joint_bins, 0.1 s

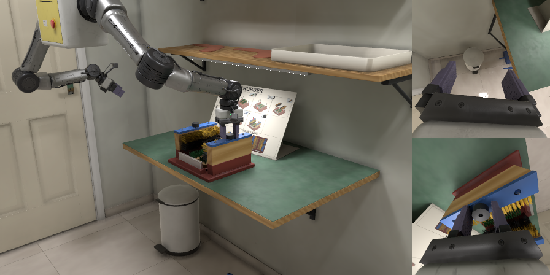R joints -5 58 -12 87 58 -73 -65, 359 -556 156, 0 0 -100, -94 35 0, 40. L joints -33 13 10 126 -143 48 -28, 318 287 205, 72 -26 -65, -34 -94 0, 92. Torso joints 607. Base. Camera -617 -1698 638, 57 76 -31, 79 -61 -3

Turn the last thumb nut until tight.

128 128 128 128 128 128 127 53 128 128 128 128 128 128 128 249 128 128 128 128
